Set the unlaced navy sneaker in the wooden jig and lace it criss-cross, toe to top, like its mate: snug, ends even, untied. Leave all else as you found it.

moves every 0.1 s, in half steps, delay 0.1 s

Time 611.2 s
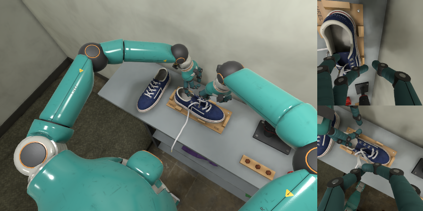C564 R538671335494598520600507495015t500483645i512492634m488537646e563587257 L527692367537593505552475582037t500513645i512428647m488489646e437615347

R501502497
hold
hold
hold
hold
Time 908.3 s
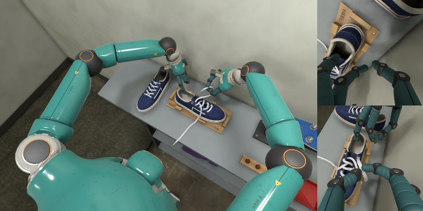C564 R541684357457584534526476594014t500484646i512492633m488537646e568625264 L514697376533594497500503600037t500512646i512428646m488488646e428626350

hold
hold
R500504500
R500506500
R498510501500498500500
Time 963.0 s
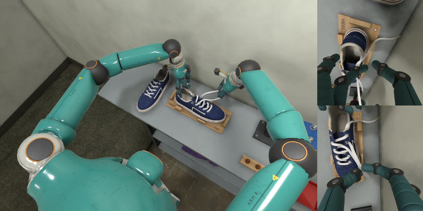C564 R556689353487595528552483583015t500483646i512492633m488537646e566615265 L515697369527596493537496593037t500512645i512428646m488489647e429638348

R520526494499504503500 L505498478506534501500
R517528494500504507500 L505498478506534501500
R513530494499504510500 L505496478507534503500
R507526496499506510500 L504496476507534503500
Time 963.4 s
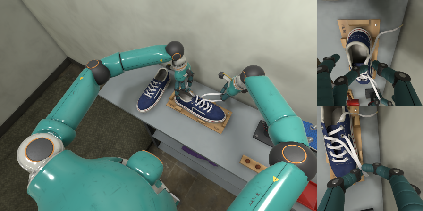C564 R559695352485595528556485582015t500483646i512492633m488537646e567619264 L516696364524597491560493580037t500512645i512428646m488489647e431637348

R495520496500506507500 L504498476507534503500
R482512497500506500500 L504500476507534503500
R474506500500506496500 L505498478506534501500
R474502500498504494500 L504500481506532501500
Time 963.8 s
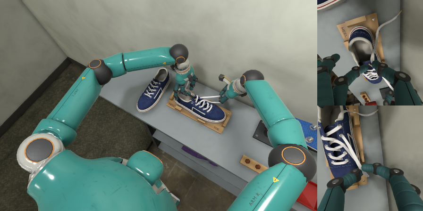C564 R557698352484594529560486579015t500483646i512492633m488537646e568622264 L517695358519598490580490559037t500512645i512428646m488489647e434636347

R481500500498502494500 L503502482506526501500
R488500500 L501506487504516502500
R496500500 L501510494503508501500
L502508499
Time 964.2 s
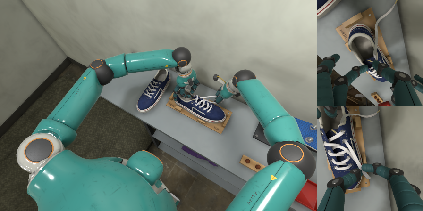C564 R554698352487595528561485578015t500483646i512492633m488537646e567620265 L518696356517598491587490548037t500512645i512428646m488489647e435636347

hold
hold
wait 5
R500498496499504498500
R497496492500510496500e500478500
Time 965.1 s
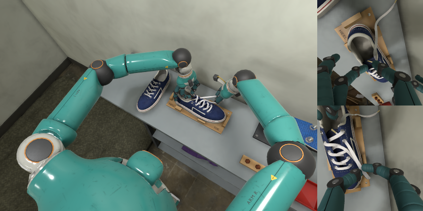C564 R554698352487595528561485578015t500483646i512492633m488537646e567620265 L518697356517598491588489547037t500512645i512428646m488489647e435637347

R495492489498516494500e497468499
R494490487496522493500
R494492487496522493500
R491498489496516493500
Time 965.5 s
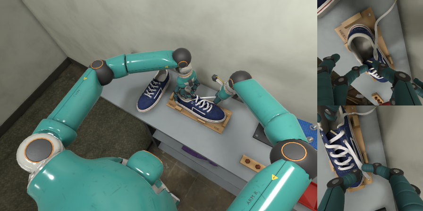C564 R553697349495596527570484570015t500483646i512492633m488537646e566613265 L518697356517598491588489547037t500512645i512428646m488489647e435636347

R487500499498510494500
R485502502498504494500
R486502504
R488502503499500498500
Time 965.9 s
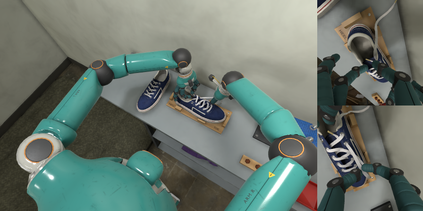C564 R551697349501597526573482566015t500483646i512492633m488537646e564611267 L518697356517598491588489547037t500512645i512428646m488489647e435637347

hold
hold
hold
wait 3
R499500498499504498500
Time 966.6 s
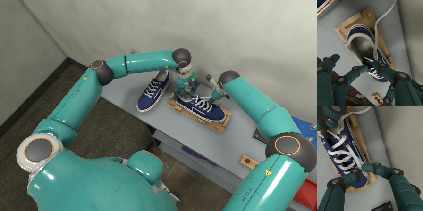C564 R550697349501597526573482566015t500483646i512492633m488537646e563611267 L518697356517598491588489547037t500512645i512428646m488489647e435636347

R498498497498508497500
R495494496498512497500
R492494495497514495500
R490498495497512495500
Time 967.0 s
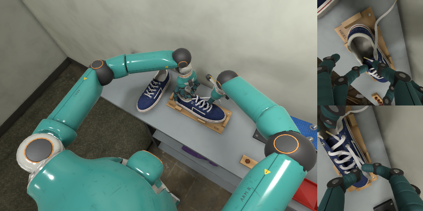C564 R549696348505597524577481561015t500483646i512492633m488537646e561609268 L518697356517598491588489547037t500512645i512428646m488489647e435636347

R489502498498508497500
R492502503499506498500
R495502503
R497502502499500498500
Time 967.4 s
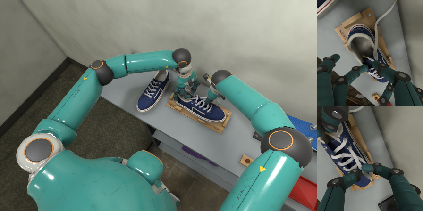C564 R547697348508597523580480556015t500483646i512492633m488537646e560609270 L518697356517598491588489547037t500512645i512428646m488489647e435637347

hold
hold
hold
hold
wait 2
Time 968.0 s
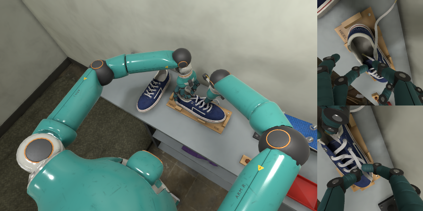C564 R547697348509597522580480556015t500483646i512492633m488537646e559609270 L518697356517598491588489547037t500512645i512428646m488489647e435637347

Li500504501m500496499
Li500509503m500493502
Lm500492502
Li500509502m500492502
Li500509502m500492502
Li500509502m500492502
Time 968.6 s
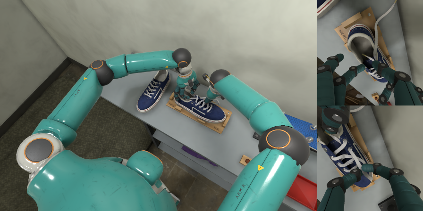C564 R547697348509597522580480557015t500483646i512492633m488537646e559609270 L518697356517598491588489547036t500512645i512438649m488480648e435637347

Li500509501m500492501
Li500509501m500491501
Li500509501m500491501
Li500509501m500491501
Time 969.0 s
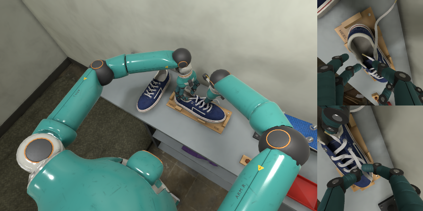C564 R547697348509597522580480556015t500483646i512492633m488537646e559609270 L518697356517598491588489547036t500512645i512447650m488472650e435637347

Li500509500m500491500
Li500509500m500491500
L500500500500502500500i500509500m500491500
L500500500500508500500i500509500m500491500
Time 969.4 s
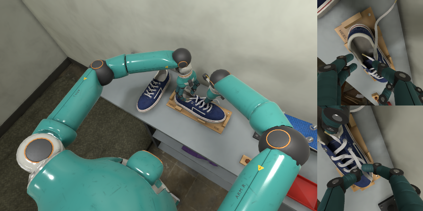C564 R547697348509597522580480556015t500483646i512492633m488537646e559609270 L518697356517598491588489547036t500512645i512458651m488460651e435637347

R498502501 L498500501502514499500i500509499m500491499
R495504503 L496500500503524498500i500509499m500491499
R492506503500498500500 L496502500503530498500i500509499m500491499
R492504503 L496502500503534498500i500509499m500491499
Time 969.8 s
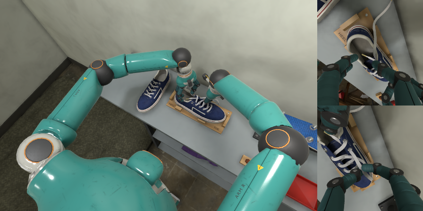C564 R546697349509597522580480557015t500483646i512492633m488537646e559609271 L517697356516598490593488534036t500512645i512468650m488450650e435636347

R495504503 L496500500503536498500i500508498m500491498
R497504502 L494500502503536498500i500508498m500491498
R497504502500498500500 L496500500503534498500i500508498m500492498
L496502500504534500500i500507499
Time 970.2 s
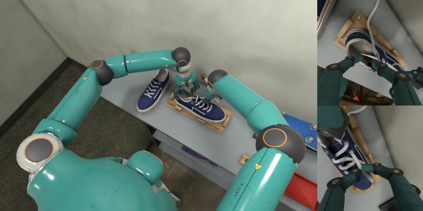C564 R545698349509597522579480557015t500483646i512492633m488537646e558610271 L516697356515598489598486512036t500512645i512477649m488441649e435636347

L496500500506536498500i500506499m500496499
L496500500505536497500i500506499
L494500502503534498500i500506499m500498500
L494502502503534498500
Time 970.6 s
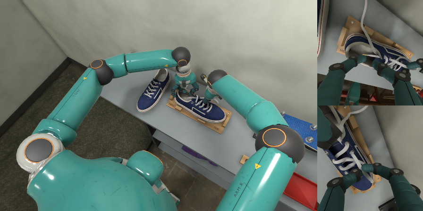C564 R545698349509597522579480558015t500483646i512492633m488537646e558610272 L515697356514598489597484482035t500512645i512485647m488435647e435636347

L496500500503534498500m500499500
L496500500503534498500m500498500
L496500500503536498500
L496502500503536498500m500498500
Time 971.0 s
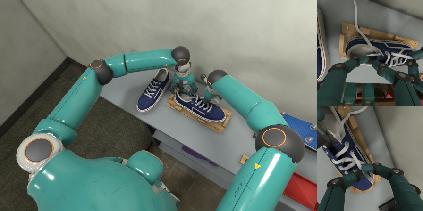C564 R545698349509597522579480558015t500483646i512492633m488537646e558610271 L514697356512599488589484457034t500512645i512489647m488433647e435636347

L496502500504532500500m500498500
L496500500504526500500m500498500
L497500502503520498500m500498500
Lm500497500
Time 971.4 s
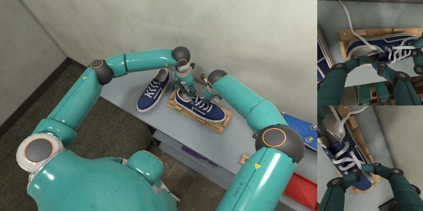C564 R545698349509597522579480558015t500483646i512492633m488537646e558610271 L513697356510599488577485438036t500512645i512489647m488430647e435636347

hold
hold
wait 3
R499498503502496499500
R499496506501490497500
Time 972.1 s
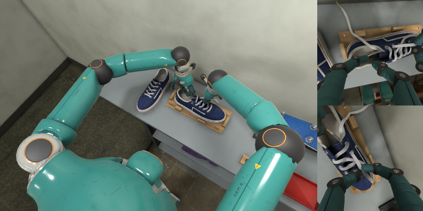C564 R545698349509597522579480558015t500483646i512492633m488537646e558610271 L513698357510599488575485436037t500512645i512489647m488428647e434636347

R497494507501484494500e493490504
R498494508502478492500
R498492508504476491500
R498492508504478491500
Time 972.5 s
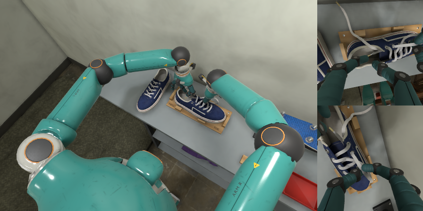C564 R545697351510596525569475568015t500483646i512492633m488537646e557609272 L513698357510599488575485436037t500512645i512489647m488428647e434636347

R500494507502482492500
R499496506501486494500
hold
hold
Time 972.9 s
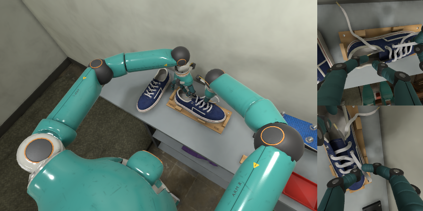C564 R544696352512595528559471575015t500483646i512492633m488537646e557608272 L513698357510599488575485436037t500512645i512489647m488428647e434636347

hold
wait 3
R501502502500498507500
R501504502501496516500
R502506503500494526500
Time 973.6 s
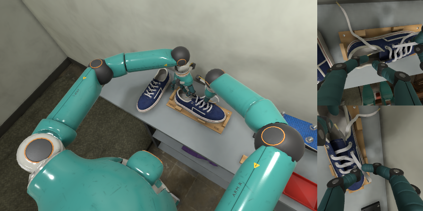C564 R545696353508596528559473576015t500483646i512492633m488537646e559610271 L513698357510599488575485436037t500512645i512489647m488428647e434636347

R500506504500492531500
R500506504500492533500
R498506504503490534500
R498504504501492528500
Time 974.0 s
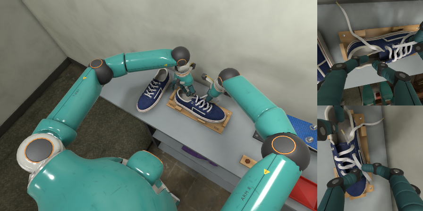C564 R544697354485595528560486579015t500483646i512492633m488537646e565620267 L513698357510599488575485436037t500512645i512489647m488428647e434636347

R499504503501494521500
hold
hold
hold
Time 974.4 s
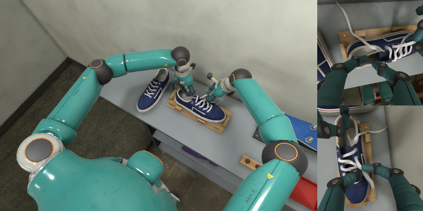C564 R544698354472592528558493581015t500483646i512492633m488537646e565624266 L513698357510599488575485436037t500512645i512489647m488428647e434636347

hold
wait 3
L501504497502500499500
L501508497505502497500
L501512497510502494500
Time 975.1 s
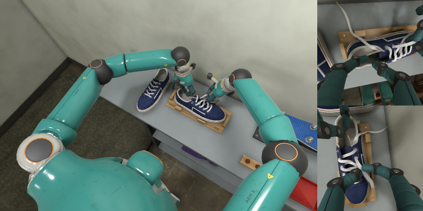C564 R544698354473592528558492581015t500483646i512492633m488537646e566624266 L513698356511599489575485436037t500512645i512489647m488428647e434636347

L502516496512500492500
L502518496513500491500
L502518496512500490500
L501514497509500492500
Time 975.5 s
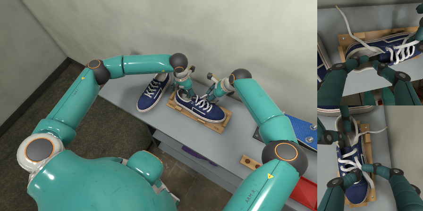C564 R544698354473592528558492581015t500483646i512492633m488537646e565624266 L514701356516599497574486434037t500512645i512489647m488428647e431637348

L501510497507502496500
hold
L502502499502500499500
hold
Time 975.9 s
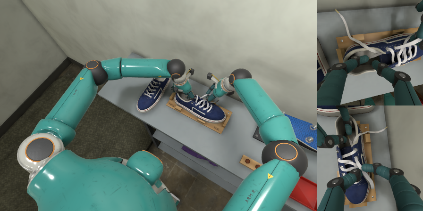C564 R544698354473592528558492581015t500483646i512492633m488537646e565624266 L514703355519598502573487433037t500512645i512489647m488428647e429638348

hold
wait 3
L500502500
L500506500
L500510500
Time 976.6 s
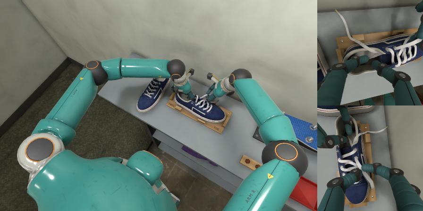C564 R544698354473592528558492581015t500483646i512492633m488537646e565624266 L514704355520598503573487433037t500512645i512489647m488428647e429639348

L498514501
L498514501
L500514500
L501510502
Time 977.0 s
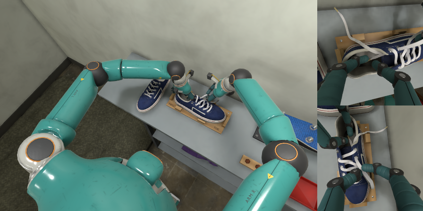C564 R544698354473592528558493581015t500483646i512492633m488537646e565624266 L514706356520598503573487433037t500512645i512489647m488428647e429640348

L500508500
L500504500
hold
Lt500501501
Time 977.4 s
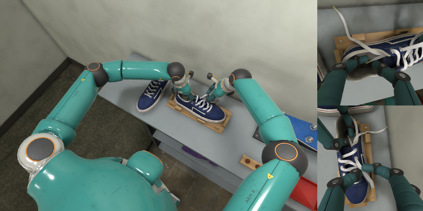C564 R544698354473592528558493581015t500483646i512492633m488537646e565624266 L514708356520598502573487433037t500512646i512489647m488428647e429641348

hold
Lt500502502
hold
Lt500502501
Lt500501500
Lt500501499
Lt500501498
Lt500501498
Lt500499499i500505499
Lt500494500
Lt500494500
